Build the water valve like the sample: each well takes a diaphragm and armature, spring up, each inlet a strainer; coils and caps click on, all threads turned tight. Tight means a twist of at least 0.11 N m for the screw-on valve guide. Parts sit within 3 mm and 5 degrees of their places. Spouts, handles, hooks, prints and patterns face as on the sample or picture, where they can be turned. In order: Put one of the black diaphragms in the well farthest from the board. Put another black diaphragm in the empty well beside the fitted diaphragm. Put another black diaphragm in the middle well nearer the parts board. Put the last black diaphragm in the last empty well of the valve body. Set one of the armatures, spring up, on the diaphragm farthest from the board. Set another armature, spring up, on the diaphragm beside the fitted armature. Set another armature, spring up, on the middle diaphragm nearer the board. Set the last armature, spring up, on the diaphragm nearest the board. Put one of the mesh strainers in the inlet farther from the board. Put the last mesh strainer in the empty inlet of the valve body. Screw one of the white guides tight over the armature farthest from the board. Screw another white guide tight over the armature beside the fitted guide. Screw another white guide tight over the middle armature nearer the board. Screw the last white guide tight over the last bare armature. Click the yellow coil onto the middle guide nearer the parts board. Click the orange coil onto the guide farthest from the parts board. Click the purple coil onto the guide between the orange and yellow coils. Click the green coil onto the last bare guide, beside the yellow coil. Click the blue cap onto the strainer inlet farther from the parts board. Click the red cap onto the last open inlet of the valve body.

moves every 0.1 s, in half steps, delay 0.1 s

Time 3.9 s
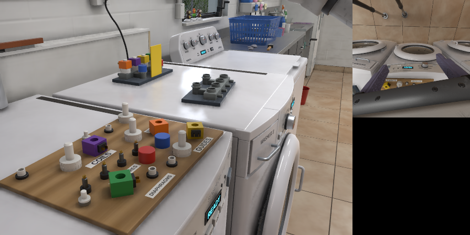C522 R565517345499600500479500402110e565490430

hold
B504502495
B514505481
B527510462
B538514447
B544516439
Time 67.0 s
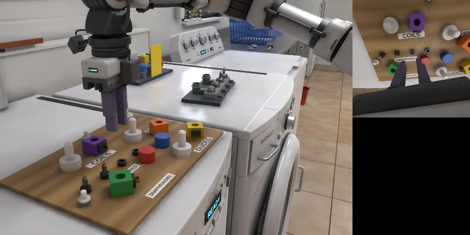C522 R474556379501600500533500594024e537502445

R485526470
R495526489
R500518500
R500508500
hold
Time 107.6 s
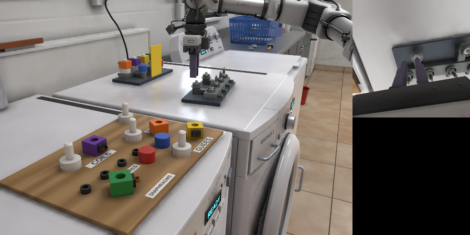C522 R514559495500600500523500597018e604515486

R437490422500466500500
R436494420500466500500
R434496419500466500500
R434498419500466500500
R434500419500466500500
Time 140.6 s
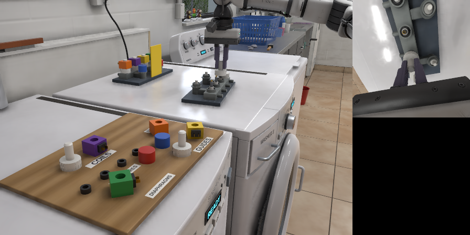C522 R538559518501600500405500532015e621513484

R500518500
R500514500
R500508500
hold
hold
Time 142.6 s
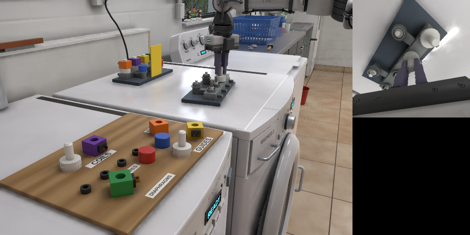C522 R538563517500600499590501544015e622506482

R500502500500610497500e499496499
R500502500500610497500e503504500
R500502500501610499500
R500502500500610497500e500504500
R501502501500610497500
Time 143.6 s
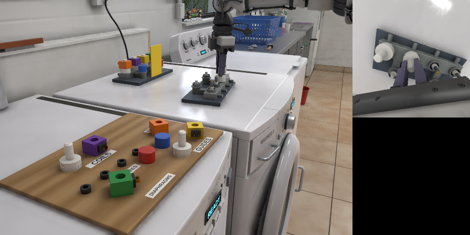C522 R538563517499600500517500401015e621501481

R503502500499524499500
hold
R500500500501494499500
R499498499501472499500
R499498499500450500500
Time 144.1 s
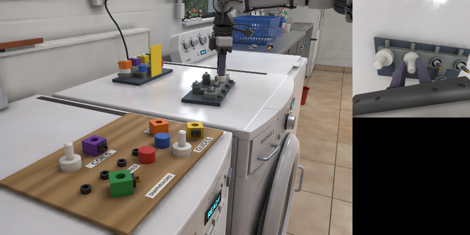C522 R538564518500600500505500400025e621500480

R500500500500422500500
R500500500500402500500
R500502500500390500500
R500500500500388500500
R500502500497388500500
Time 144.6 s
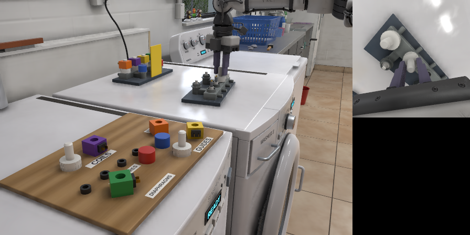C522 R538563517500600500574500433025e622504482

R500500500499388499500
R499500499500388500500
R500498500500388500500
R500500500499388501500
R500502500499388501500
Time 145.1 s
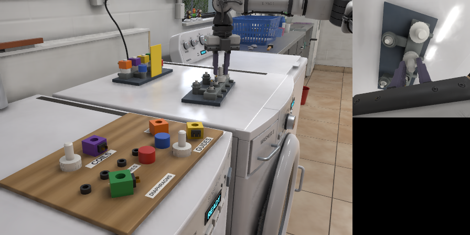C522 R538563517500600500597500526025e622509483

R500500500500388500500
R500500500500388500500
R500500500500388500500
R500502500499388501500
R500500500499388501500
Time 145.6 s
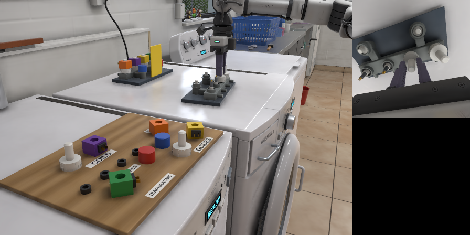C522 R538563517500600500531500595025e622514484

R501500501500388500500
R501500501500388500500
R500500500500388500500
R499500501500388500500
R499500501500392500500
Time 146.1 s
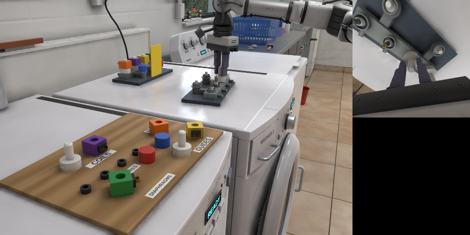C522 R539563518500600500436500577025e622517485

R500500500499408499500
R500500500500430500482e497512503
R499500499500456500500
R500500500500476500500
R500500500
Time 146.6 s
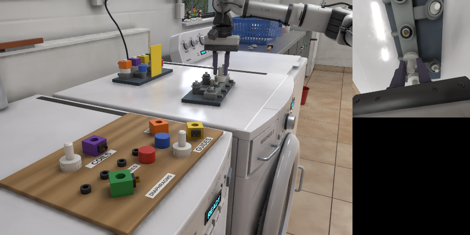C522 R538563518500600501403500524025e622520486

hold
hold
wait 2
R500500500500524500500
R500500500500550500500
R500500500500578500500
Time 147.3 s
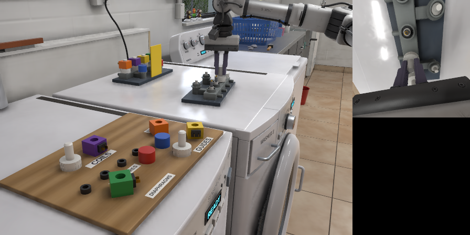C522 R538563518500600501404500527015e622520486

R500500500500598500500
R500500500500610500500
R501500499500614500500
R501500499500614500500
R501500499500612500500
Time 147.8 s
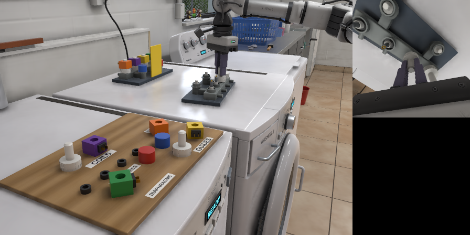C522 R538563518500600500457500590015e622517485

R501500499500612500500
R501500499501612499500
R501500499501612499500e499490499
R501500499500612500500
R501500499501612499500
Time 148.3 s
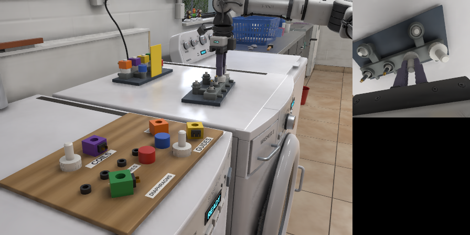C522 R538564518500600500553500585015e622514484

R501500499500612497500
R501500499500614500500
R501500499501614499500
R501500499500612497500
R501500499500612500500
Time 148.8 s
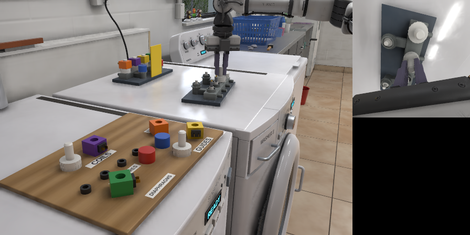C522 R538564518499600500600501501015e622510483

R500500500499612499500
R500500500499612499500
R500500500501612499500
R500500500500610497500
R500500500500592500500
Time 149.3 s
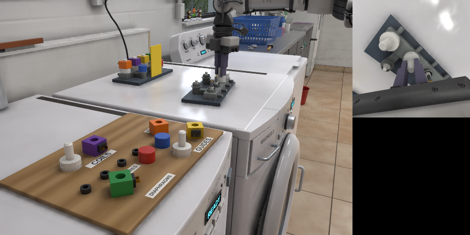C522 R538564518499600500555501416015e622504481

R500500500500568500510e497490497
R500500500499544499500
R500500500500524500500
hold
R500500500500496500500
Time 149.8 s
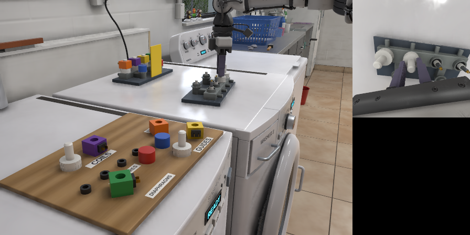C522 R538564517499600500503500400025e621501481

R500500500500474500500
R500500500500450500500
R501500499500422500500
R500500500500400500500
R500500500500390500500
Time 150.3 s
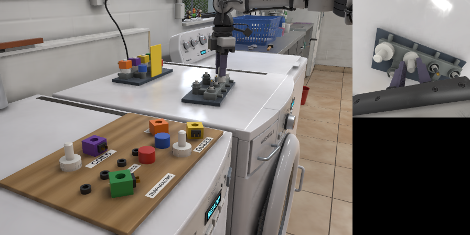C522 R538564517499600500534500406025e622503481

R500500500500388500500
R499500499500388500500
R499500499500388500500
R500502500500388500500
R501500501500388500500
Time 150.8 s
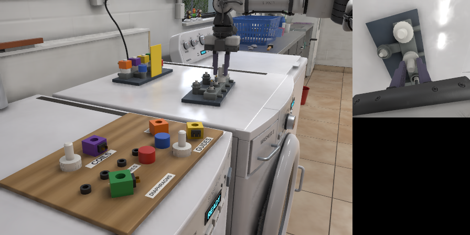C522 R538564517499600500597500477025e622508483

R501500499500388500500
R500500500500388500500
R500502500500388500500
R500500500500388500500
R500500500500388500500e501522504
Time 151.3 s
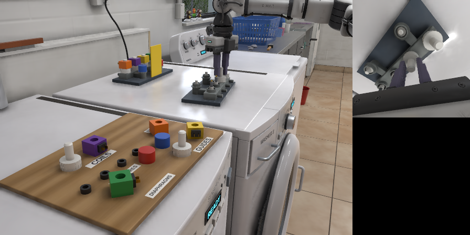C522 R538564517500600500572500569025e622513484

R500500500499388499500
R499500501499388499500
R500500500499388501500
R500500500499388501500
R501500501500388500500
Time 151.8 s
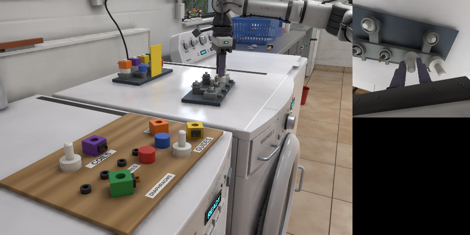C522 R538564517500600500481500598025e622517485

R499500501500388500500
R500502500500390500500
R500500500500408500500
R500500500500432500482
R500500500500458500500
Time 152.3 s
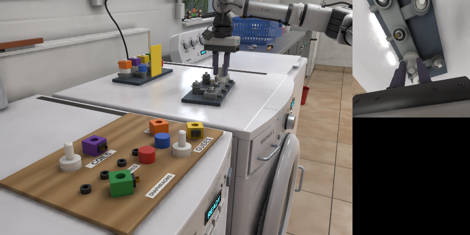C522 R538564518500600501409500542025e622520486

R500500500500476500500
R500498500500490500500
hold
R500500500
hold
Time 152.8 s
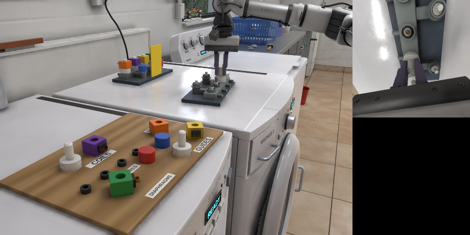C522 R538564518500600501402500521015e622520486

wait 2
R500500500500522500500
R500500500500548500500
R500500500500576500500
R500500500500592500500
R500500500500600500500
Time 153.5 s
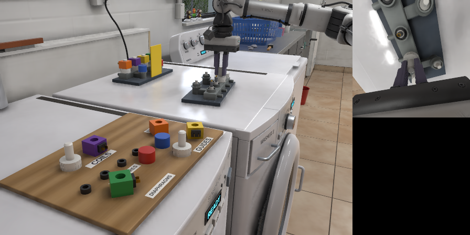C522 R538564518500600501413500550015e622519485

R500500500500602500500
R501500499500604500500
R501500499500604500500e500498500
R501500499500604500500
R501500499500602500500
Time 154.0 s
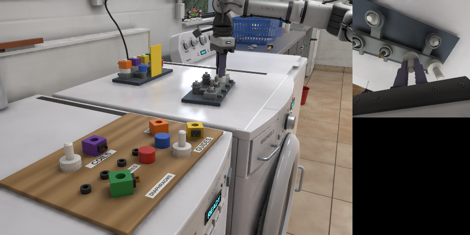C522 R538564518500600500486500599015e622517485

R501500499501602499500
R501500499501602499500
R501500499500604500500
R501500499500604500500
R501500499501602499500
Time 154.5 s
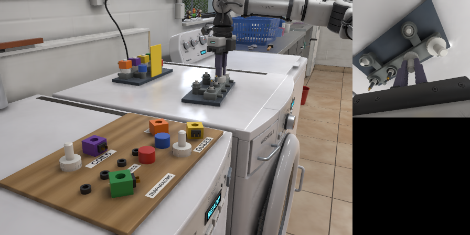C522 R538564518500600500570501571015e622514484

R501500499501600499500
R500500497501592499500
R500500497501578499500
R501500499500560500500
R501500499499548499500
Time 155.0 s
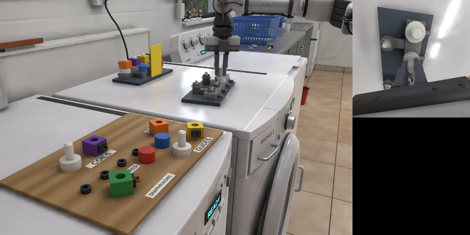C522 R538564518499600500600501496015e623510483

R501500499500540497500
R500500497501538499500
R500500497500538500500
R501500499499538499500
R501500499500538497500
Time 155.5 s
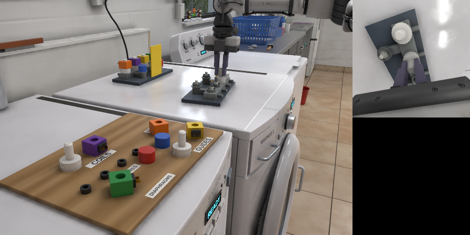C522 R538564518499600500591501459015e623508483

R501500499501540499500
R500500500500540500500
R500500500499538499500
R500500500501528499500
R501500499500520500500
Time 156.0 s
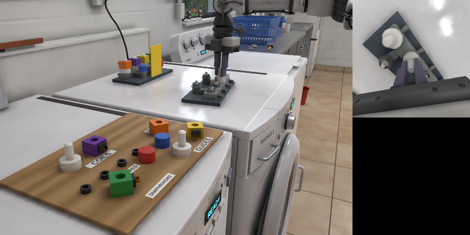C522 R538564518499600500572500430015e622506482

R500500500500494500500
hold
hold
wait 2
R500500500500498500510
hold
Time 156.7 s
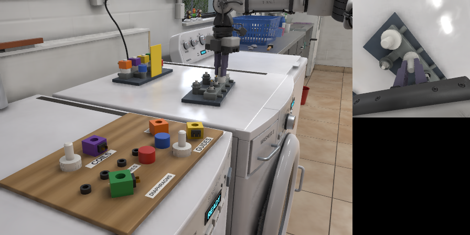C522 R538564518499600500570501429015e622506482

hold
hold
R500494500
R500478500
R500462500
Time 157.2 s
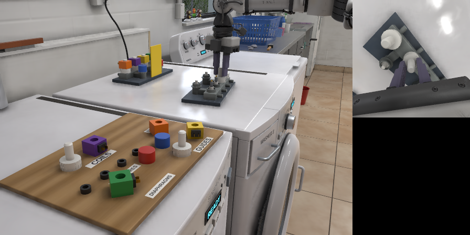C522 R538564518499600500571501429025e622506482

R499454496500496500500
R495456483500490500500
R488466459500478500500
R481478436500468500505
R477486417500462500500
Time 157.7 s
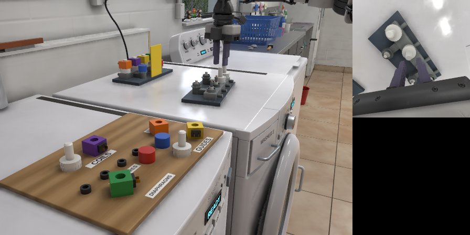C522 R537554514499600500576501435025e622501480

R474492409499462499500e498518507
R473496404497464500500e493530513
R473500404497464500500e487520510
R474498406500462500500
R474498406500462500500
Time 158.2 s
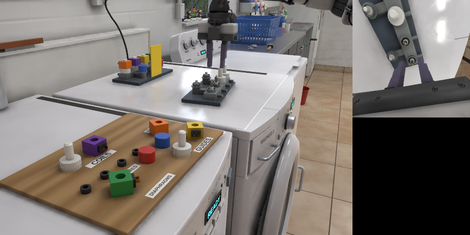C522 R531552491499600499593500463030e621503481

R474500406500464500500
R473500404497464500500
R473500404497464500500
R474500406500462500500
R474500406500462500500
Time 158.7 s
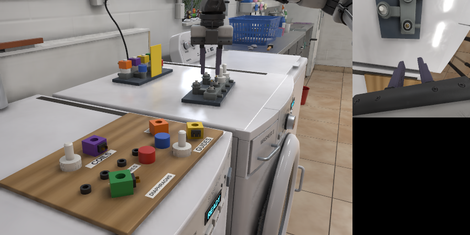C522 R524552466500600499600500496030e613502482

R474500406499464501500
R473500404497464500500e439504500
R474500406500464500500e434504497
R474500406500462500500e429500492
R474500406500464500500
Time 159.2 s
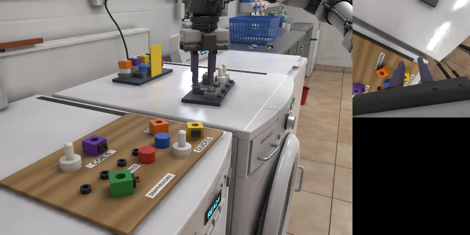C522 R518552441500600500596500529030e599501481

R473500404497464500500
R474502406497462500500
R474504406500462500500
R474508406500464500500
R474512406500464500500
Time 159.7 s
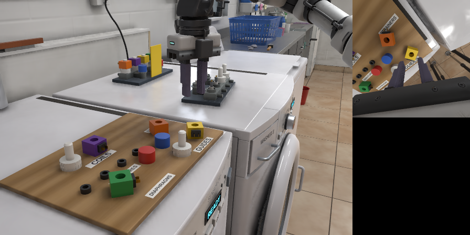C522 R511552417500600499581500559030e579500477

R476520413499464501500
R480530426499462501500
R485538446500466500500
R492540471500472500500
R497532491499480501500
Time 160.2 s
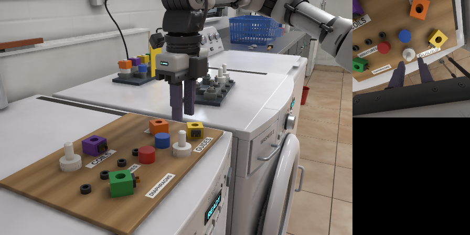C522 R506557397501600499560500580030e561502468

R500516500
hold
hold
R501510501
R503520503e497514503
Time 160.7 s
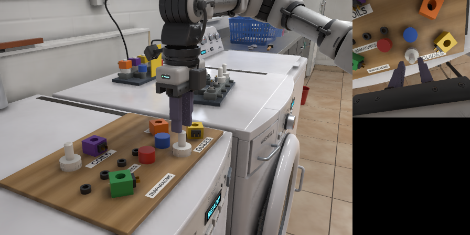C522 R505562395500600499550501587030e559505468

R503530503503500500500e496518504
R500534503
R500530500500500500500
R499520499499500501477
R500510500
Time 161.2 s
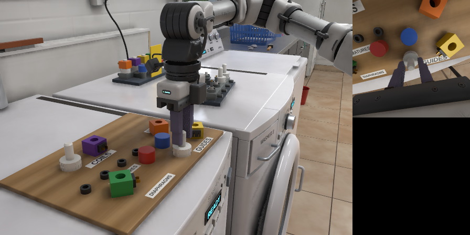C522 R505570396500600500550500587030e558508469

R500506500
hold
R500502500
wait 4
R500486500500492500500
R501468501500482500500
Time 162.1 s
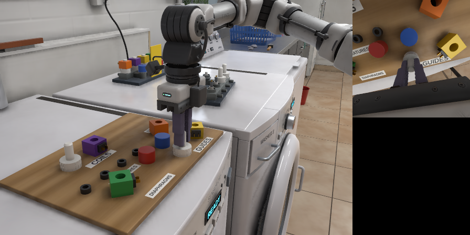C522 R505571396500600500550500587015e558509469

R502446511500472500500
R505432520500468500500
R509430536499466499500
R513436551499466499500
R518448568500466500500
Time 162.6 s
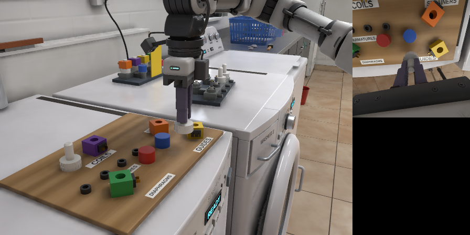C522 R506559398499600500531500595015e563505471

R520460580501464499500
R522474584501464499500
R521484587500466500500e567512530
R524492590500466500500e576502528
R524496590500466500500e573508525
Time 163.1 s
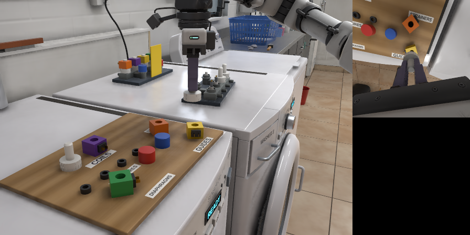C522 R512548420500600500497500600015e578508479

R524500590500466500500e569504518
R521502590500464500500e570498513
R524500590500464500500e568500510
R524500590500466500500e568492505
R524500590500466500500e561496503
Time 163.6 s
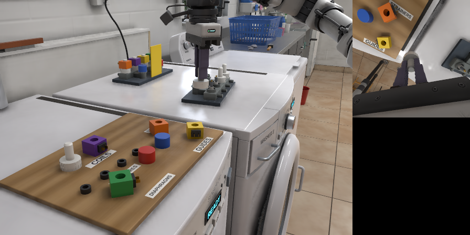C522 R518547443500600500467500594015e597508484

R523500588501464501500e552504503
R524500590501464501500e551494499
R524502590501466499500e545496499
R524500590500466500500e537508501
R521500590500464500500e534502498
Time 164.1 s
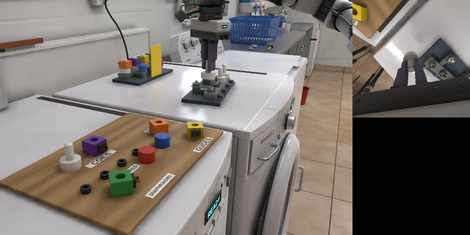C522 R524547466500600500440500580015e611507484

R523500591500464500500e533490494
R524500590503466500500e527498497
R524502590501466501500e520510501
R523504588500464500500
R522504576500464500500e510502499
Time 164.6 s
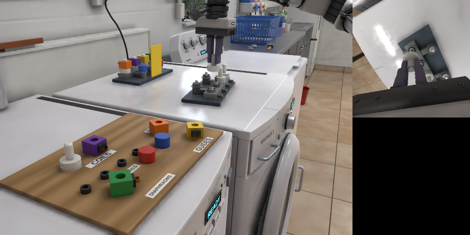C522 R529547487500600500420500560015e618509484

R517506559501466499500e511488495
R509512533503472500500e506490497
R501518513500480500500
R500516503500488500500
hold
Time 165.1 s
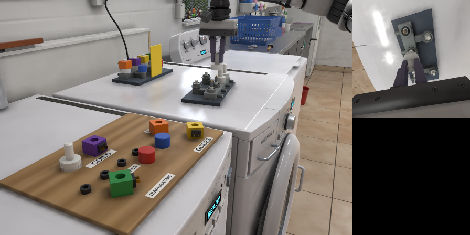C522 R533550503500600500406500534015e620509483

hold
hold
hold
R499512499
R499526499
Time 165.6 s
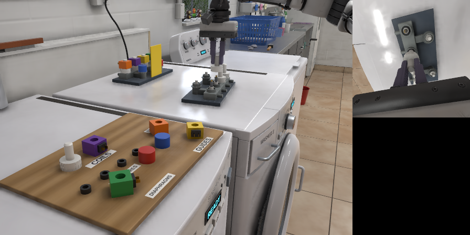C522 R533551503500600500405500532015e620509484

R501538499
R501542499
R500536500
R500528500
R500518500
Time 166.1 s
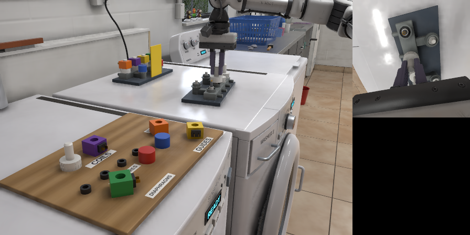C522 R533560503500600500405500532015e621514485

R500514500
R500508500
hold
hold
R500500500500524500500
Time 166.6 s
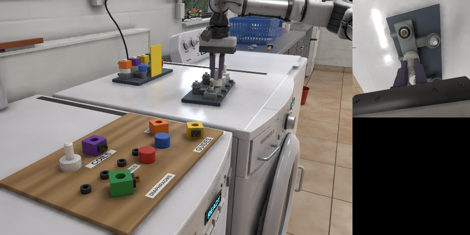C522 R533563503500600500405500532015e622515485

R500502500500550500500
R500502500500580500500
R500502500500602500500
R501502499500614500500
R501502499500616500500
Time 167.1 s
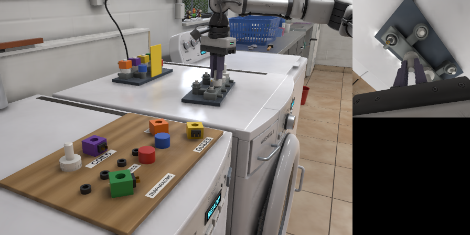C522 R533563503500600500442500581015e622512484

R501502499500616500500
R501502499501618499500
R501502499501618499500
R503502500500616500500
R503502500499616499500
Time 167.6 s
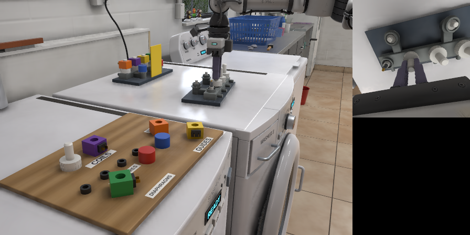C522 R533563502500600500540500591015e622506482

R501502499500616497500e499498499
R501502499500616497500
R501502499499616499500e499496499
R501502499501618499500e500506503
R500502500500618497500
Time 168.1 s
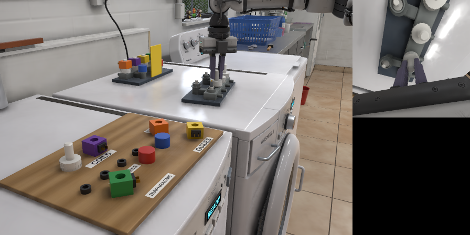C522 R533563502499600500599501512015e622503481

R500502500499616499500e499504501
R500502500501616499500e501506501
R501502501500616497500
R501502501499612499500
R501502501501594499500
